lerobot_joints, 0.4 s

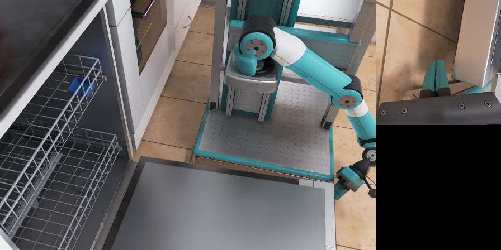R joints -91 112 40 61 51 -165, 394 274 146, 56 -53 -64, 31 -58 75, 0. Torso joints 250. Camera 1191 -89 1288, -65 -16 -74, -24 97 0
{"j1.pos": -90.9, "j2.pos": 111.6, "j3.pos": 40.3, "j4.pos": 61.0, "j5.pos": 50.8, "j6.pos": -165.3, "grip.pos": 0, "t1.pos": 249.6}

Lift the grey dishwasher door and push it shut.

{"j1.pos": -87.5, "j2.pos": 115.2, "j3.pos": 37.4, "j4.pos": 59.3, "j5.pos": 49.2, "j6.pos": -165.4, "grip.pos": 5, "t1.pos": 249.5}
